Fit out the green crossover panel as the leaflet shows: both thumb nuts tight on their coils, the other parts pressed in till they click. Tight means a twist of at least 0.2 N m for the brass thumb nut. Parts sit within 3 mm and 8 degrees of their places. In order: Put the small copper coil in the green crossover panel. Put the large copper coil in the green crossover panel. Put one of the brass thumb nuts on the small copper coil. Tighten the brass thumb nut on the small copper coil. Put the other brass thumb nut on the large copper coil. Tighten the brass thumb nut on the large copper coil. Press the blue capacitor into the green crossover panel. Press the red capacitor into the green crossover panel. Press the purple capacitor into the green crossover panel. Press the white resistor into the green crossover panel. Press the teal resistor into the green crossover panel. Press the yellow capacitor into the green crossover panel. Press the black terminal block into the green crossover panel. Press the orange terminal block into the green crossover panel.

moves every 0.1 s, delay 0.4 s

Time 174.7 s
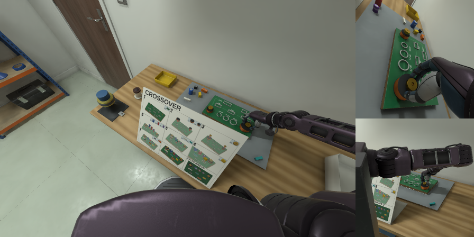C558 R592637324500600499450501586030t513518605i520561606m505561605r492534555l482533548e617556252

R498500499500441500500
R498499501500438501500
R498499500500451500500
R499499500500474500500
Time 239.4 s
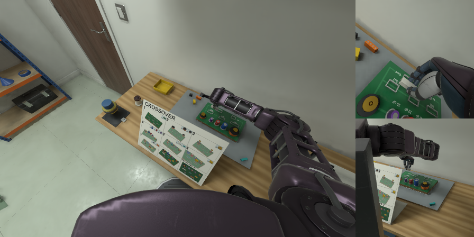C558 R559647361499600500563500578008t512528604i520547606m505548605r492536547l482535542e585587290

R532502479500498500500
R539505476
R542507474500498500500
R543511473500498500500
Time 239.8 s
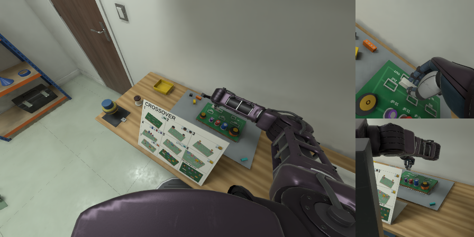C558 R563646359500600500562500578008t512528604i520547606m505548605r492536547l482535542e590586286

R541515474500497500500
R535519478e517493478
R528521482
R517520489
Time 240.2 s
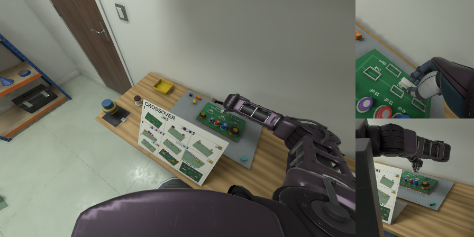C558 R577649350500600500560500580008t512528604i520547606m505548605r492536547l482535542e600584275

R508518494500499499500
R502511498
hold
R499500499
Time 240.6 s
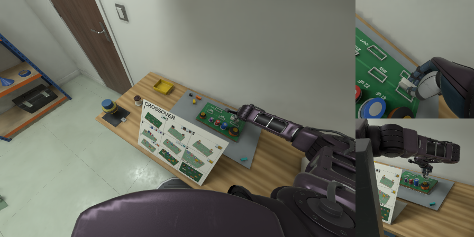C558 R590656343499600500558500581008t512528604i520547606m505548605r492536547l482535542e605582269

hold
hold
R499500500500504500500
R499502500500507500500
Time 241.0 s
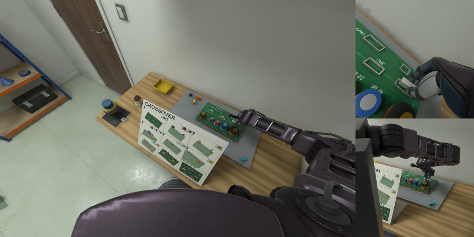C558 R592660342500600500558500582008t512528604i520547606m505548605r492536547l482535542e604584269

R499505500500506500500
R499507500
R499507500
R499506500
hold
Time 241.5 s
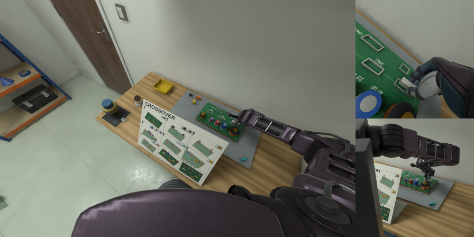C558 R592661342500600500562500578008t512528604i520547606m505548605r492536547l482535542e603585269

hold
hold
R499500499t502516494i498490496m500493496l500500501
Rt504527488i496485493m499487493r500500501
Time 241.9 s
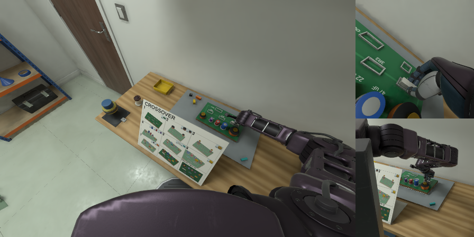C558 R592663342500600500563500578008t512528604i520547606m505548605r492536547l482535542e602586270

R499501499t506536480i495480490m499483490
R499501499t506536479r499500500
R499503499i498479490m500482490
R499505499
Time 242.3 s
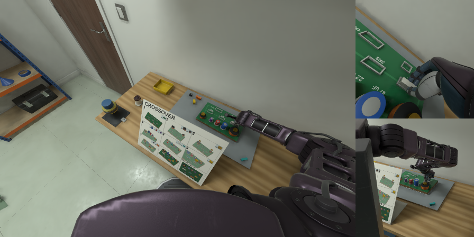C558 R592664342500600500563500578007t512528604i520547606m505548605r492536547l481535543e602586270

R499507499
R500509499
R500512499
R500514499
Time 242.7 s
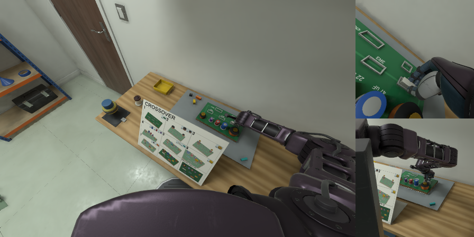C558 R592664342500600500563500578006t512529604i519547606m504548605r491536548l481535543e602587270

R500514499
R500513499
R500507499
R499502498
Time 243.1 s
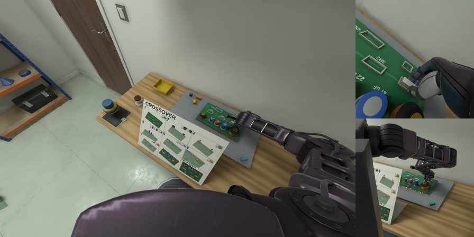C557 R593665343500600501563499578006t512529604i519547606m504547605r491536548l481535543e602587271

R500497499
R500494499
R499494499
hold
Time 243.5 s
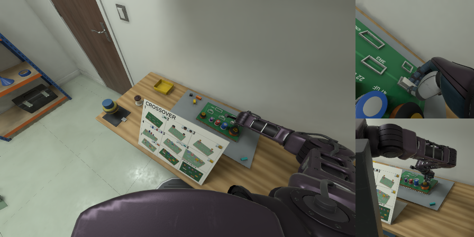C558 R592664343500600501563499578006t512529604i519547606m504548605r491536548l481535543e602587270

hold
Rt504528487i498484493m500486492
Rt501510497i500494498m500495498
Rt500499500i499501500m500501500
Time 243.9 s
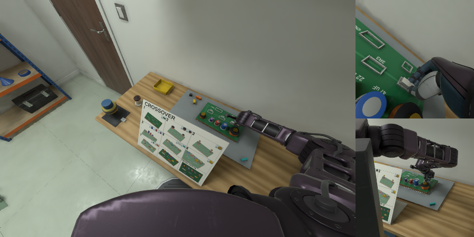C558 R592664342500600500563500578006t512529604i519547606m504548605r491536548l481535543e602586269

Rt500497500i498503500m500503500
Rt500496500i499505500m500505500
Rt500491499i500513499m500510499r500500501l501499503
Rt500494500i501510500m501508500r501498505l500499503
Ri501506500l501498504
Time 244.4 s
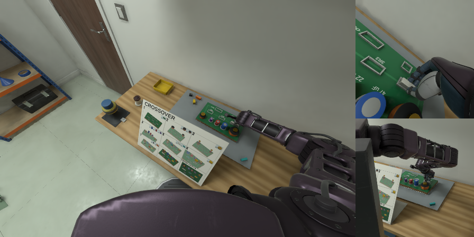C558 R592663342500600500563500578010t512526604i519548606m504549606r491536548l481535543e602586269

Rr500499503l500499502
Rr500500502
R499498499r500500502l500500501
R499490498
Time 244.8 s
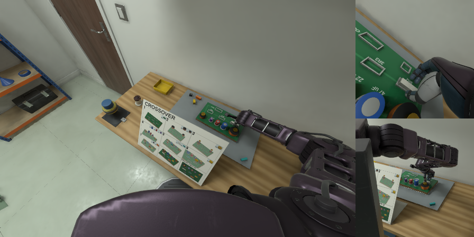C558 R592663342500600500563500578026t512520604i519559606m505558605r492534551l482534546e602586269

R499481495500498500500r500500502l500500501
R499475485500493500500l500500501
R500475473500487500500l500500501
R500480464500483500500r500500501
R500485460500481500500l501499501
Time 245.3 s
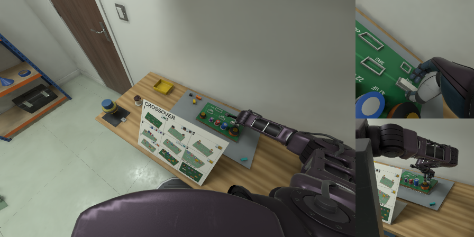C558 R592661342500600500563500578026t512520604i520559606m505558605r492534554l482533548e604584268

R499490459500481500500
R499493459500480500500
R499496459500480501500
R500498459499480501500
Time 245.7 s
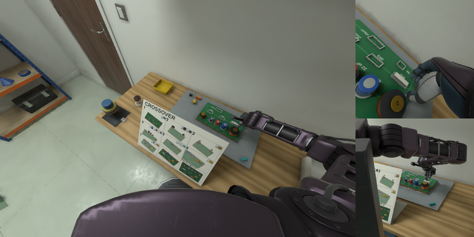C558 R592652332500600500549500587026t512520604i520559606m505558605r492534555l482533549e612575258

R500500458499480500500
R500501459500481500500
R499504460500481500500
R499506460500481500500
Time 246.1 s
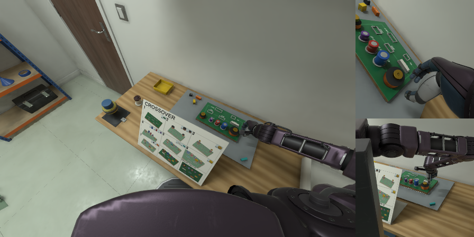C558 R592650316500600501525499597026t512520604i520559606m505558605r492534556l482532550e617565246

R499510463499482500500
R500512468499484500500
R500515478499489501500
R500516487500493501500
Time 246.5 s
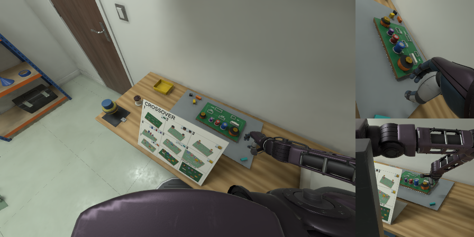C558 R592651301501600501499499600026t512520604i520559606m505558605r492534556l482532550e619557239

R499511495500497500500
hold
hold
hold
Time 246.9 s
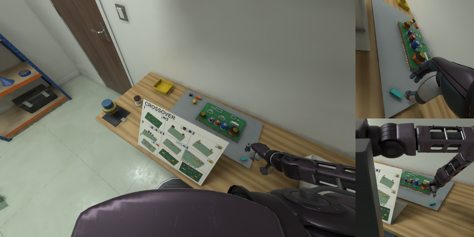C558 R592656290500600500480500598026t512520604i520559606m505558605r492534556l482532550e619556238

hold
hold
R498500502
hold
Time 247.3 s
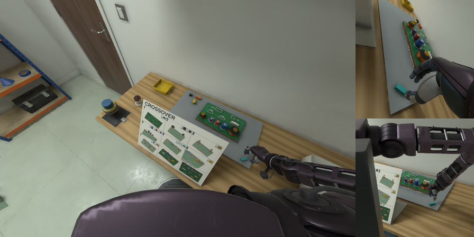C558 R592658288500600500479500598026t512520604i520559606m505558605r492534556l482532550e619557238

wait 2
R499507501
R499515501500501500500
R499522501
R500523501
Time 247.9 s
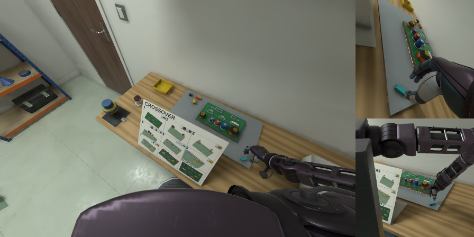C558 R592658289500600500479500598026t512520604i520559606m505558605r492534556l482532550e619557238

R500520500
R499514500
R498507500
hold
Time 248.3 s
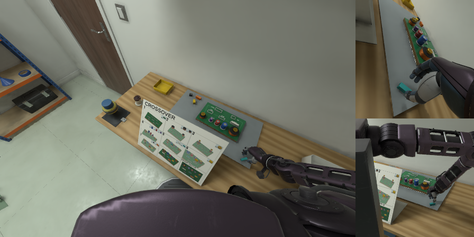C558 R592665289500600500479500598026t512520604i520559606m505558605r492534556l482532550e618563241

hold
hold
Rt501504501i500493500m501495500
hold
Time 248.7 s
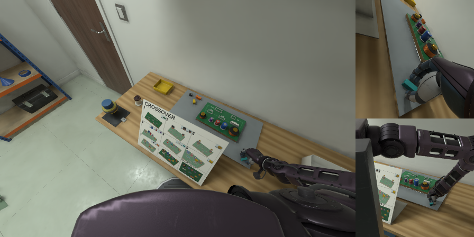C558 R592669289500600500479500598026t512520604i520559606m505558605r492534556l482532550e617566242

Rt500505500i500493499m500495499
Rt500506500i500493500m500494500
Rt500506500i500494500m500495500
Rt500505500i500495500m500495500
Rt500501500i500495500m500495500
Rt500504499i499496499m500499499
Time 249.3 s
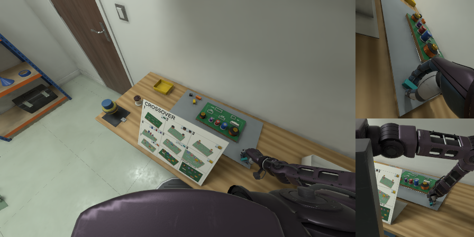C558 R592669289500600500479500598016t513524605i520551605m505553605r492534556l482532550e617566242

Rt501509497i499495498m500497498r500500499
Rt502515495i498494497m499496497r500500497l500500498
R499494501t502516495i499493497m499495498l501500498
R499483501t502514496
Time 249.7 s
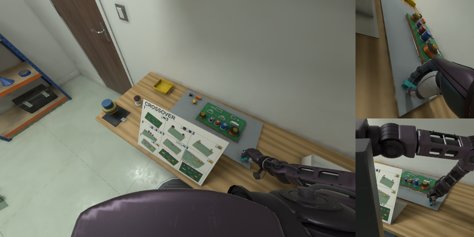C558 R592669289500600500479500598010t512526605i521547607m506548606r492534556l482532550e617566242

R498470505500502500500m500494498r500500498l501500498
R496460513500505500500i498492497m500494497r500500498
R492458526500509500500
R488462540500514500500r500500498l500500498
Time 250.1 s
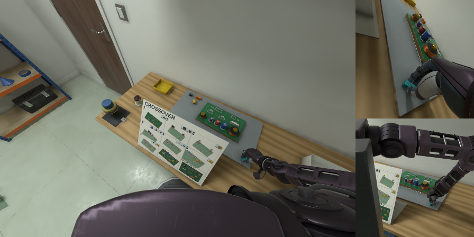C558 R592668289500600500479500598008t512528605i520547606m505549605r492534553l483532548e618564241

R485472549500518500500
R483480555500520500500
R482487557500520500500r500500498l500501499e493527533
R482491557500521500500
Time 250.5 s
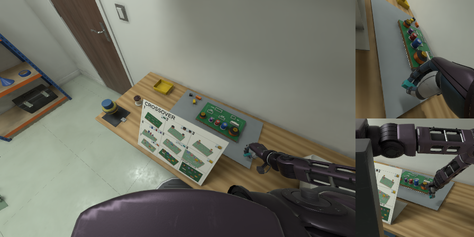C558 R591653296500600500488500599007t512528605i521547606m505549605r492533551l483532546e619557239

R482495557500521500500
R481500557500521500500
R482505557500521500500r500501499l500501499
R482511557500521500500
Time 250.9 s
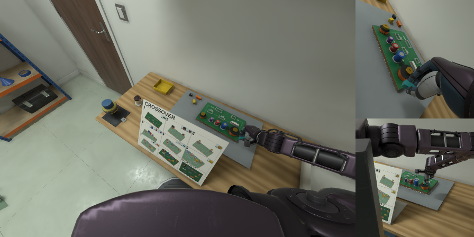C558 R585646316500600500513500599007t512528605i521547606m505549605r492533549l482533545e616567250

R484518552500519499500
R486526543501516499500e462526539
R491529530501512499500r499501499l500501499
R495528515
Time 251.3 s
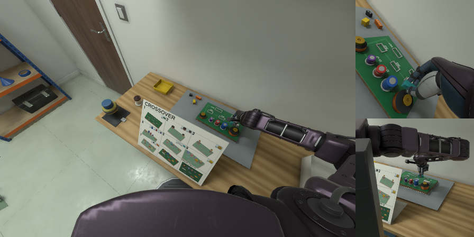C558 R578647338499600499540501591007t512528605i521547606m505549605r492534548l482534544e606579269

R499520504
R500511499
hold
hold
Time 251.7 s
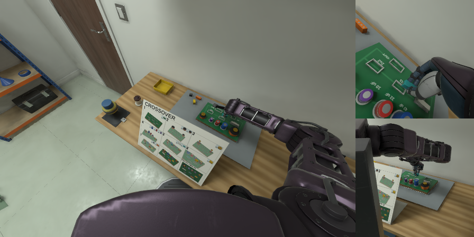C558 R574656353499600499557501582007t512528605i521547606m505549605r492535548l482535543e594588280

hold
hold
hold
R500499498
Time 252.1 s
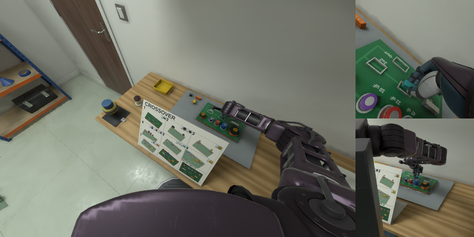C558 R574660354500600500558500582007t512528605i521547606m505549605r491535547l482535543e593589281

hold
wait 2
R500501499500507500500
R500502499500512500500t503514495m500495498r500501500
R499503500500511500500
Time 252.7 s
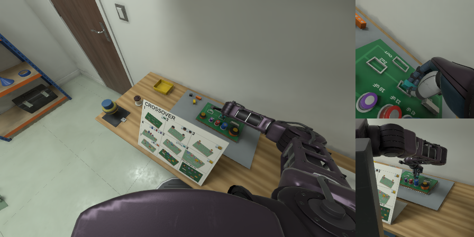C558 R574660354500600500558500582007t512528605i521547606m505549605r491535547l482535543e593589281

R499504500
R499505500
R499505499
R499504499
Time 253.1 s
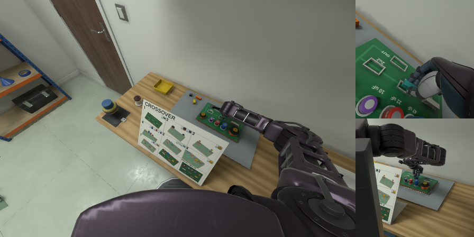C558 R574661354500600500566501575007t513528605i521547606m506549605r491536547l482535543e591591282

R500504499
hold
hold
hold
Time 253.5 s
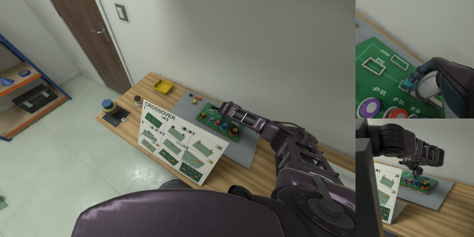C558 R574663354500600500567501574007t513528605i521547606m506549605r491536547l482535542e590592282

hold
R499500499t504523491i497487495m499491496l500499501
Rt506534482i495481491m498485492r500500501
R499501499t506538478i494479489m498483490
R499502500i494479489m497482490r500501500
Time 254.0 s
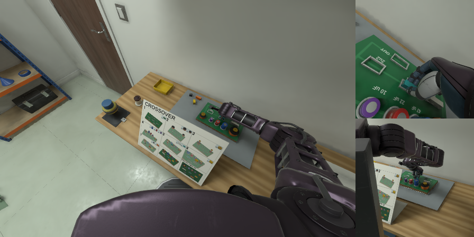C558 R574664354500600500567500574007t513528605i521547606m506549605r491536547l482535542e590592282

R499503500r500500499l500501500
R499505500t507537478
R499508499r500500499
R499510499
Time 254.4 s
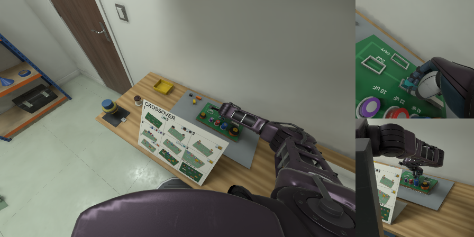C558 R574664354500600500567500574006t512529604i521546606m506548605r491536548l481534543e589592282

R499512499
R499515499
hold
R500513499
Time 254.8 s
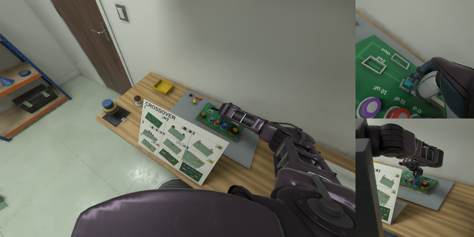C558 R574665355500600501567500574005t512529604i520546606m507548605r492536547l481535543e589593283

R500508499
R500502499
R499498499
R499495499
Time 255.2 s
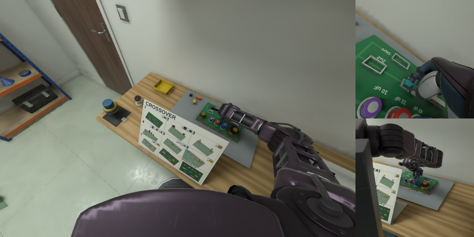C557 R575665355500600501567499574005t512529604i520546606m507548604r492536547l481535543e589593284

R499495499
hold
hold
Rt502521492i498489496m498491496
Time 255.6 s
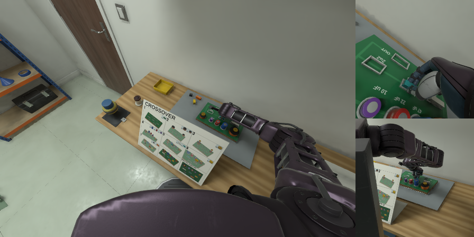C558 R574664353500600500567501574006t512529604i520546606m507548605r492536547l481535543e589593281

Rt500499500i500499500m500499500
Rt500498500i500502500m500502500
Rt500496499i499504499m501504499
Rt500492499i499512499m500510499r500500501l500500501
Rt501490500i499514499m499512500r500497503l501498503
Rt501493500i500510500m499508500r500499504l500499503
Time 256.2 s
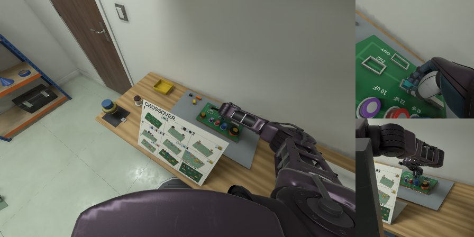C558 R574664354500600500567500574010t512526605i521547606m507549606r492536547l481535543e589592281

Rt500498500r500497504l501498505
Rr500500505
R499499499
R499496499m499500500e503495502
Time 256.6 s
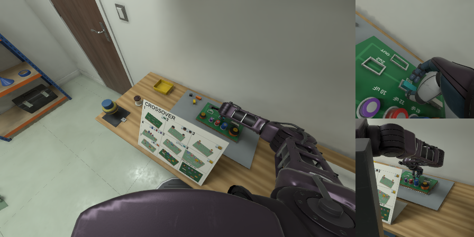C558 R574663354500600500567500574030t513518604i520560605m506560605r492534549l482534545e590592282

R499490499r500500502l500500501
R499484500
R499480499
R499482499
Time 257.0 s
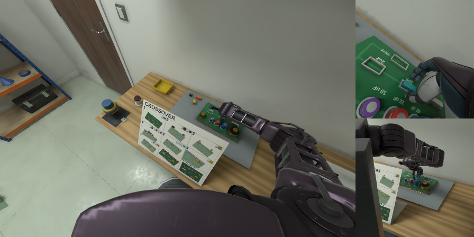C558 R574663354500600500567500574030t512518604i520561605m506560605r492534554l482533549e590592282

hold
R499496500
R499499500
hold
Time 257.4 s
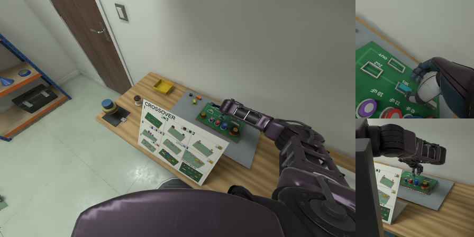C558 R574656354500600500567500574030t512518604i520561605m505560605r492534555l482533550e593588282

B501501501
B505506507
B514517519
B523529533
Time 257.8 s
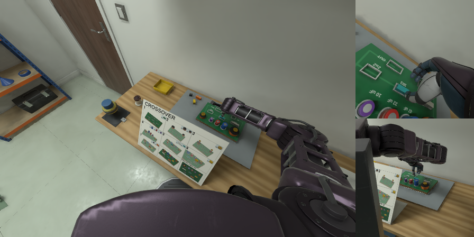C558 R574655354500600500567500574030t512518604i520561605m505560605r492534555l482533550e593588282

B530539545
B535546552
B537548555
B535545551
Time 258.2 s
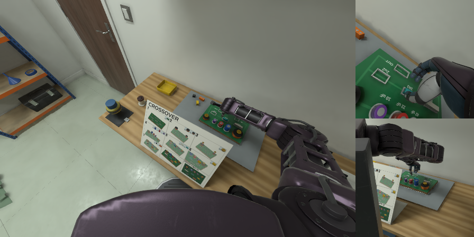C557 R573655354499600500567500574030t512518604i520561605m505560605r492534555l482533550e591588284

B531540546
B523530534
B514518522
hold
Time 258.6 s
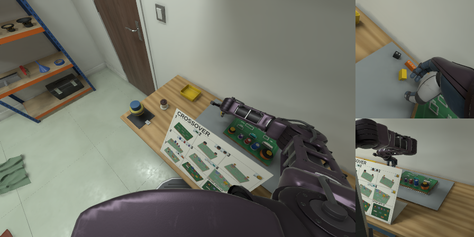C558 R574655353500600499567501574030t512518604i520561605m505560605r492534555l482533550e593588281

hold
hold
hold
hold
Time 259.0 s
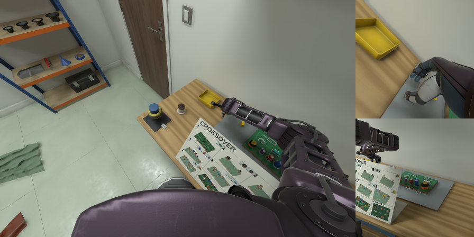C558 R575655353500600499567500574030t512518604i520561605m505560605r492534555l482533550e595588280

hold
hold
hold
hold
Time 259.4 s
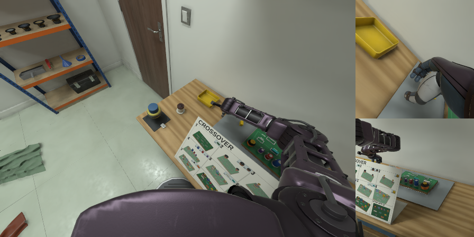C558 R574655354500600500567501574030t512518604i520561605m505560605r492534555l482533550e593588282

hold
hold
R504492498500505500500
R510485496500511500500
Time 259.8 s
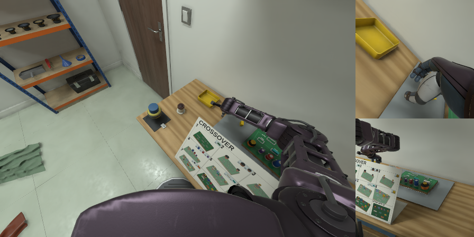C558 R574655354500600500567500574030t512518604i520561605m505560605r492534555l482533550e593588282

R520483493500521500500
R527487491500529500500e503486507
R532492490500536500500e502472516
R535495489500538499500e499462523
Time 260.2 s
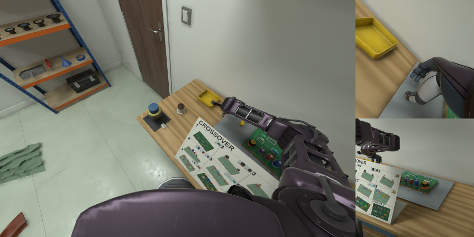C558 R576653353500600500572501570030t512518604i520561605m505560605r492534555l482533550e594587281

R537499489499539499500e495468521
R537501489499539499500e491479517
R534505489500537500500e488488517
R530508490500532500500e486493515
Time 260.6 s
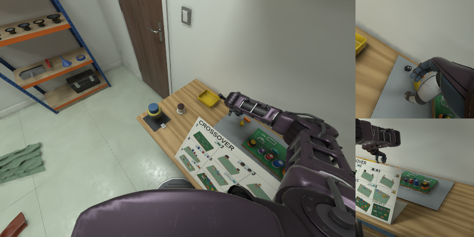C558 R587650350499600500594501533030t512518604i520561605m505560605r492534555l482533550e594578286

R523512492500525499500e485500512
R514513495500516499500e485505511
R506509497500508499500
R502503499
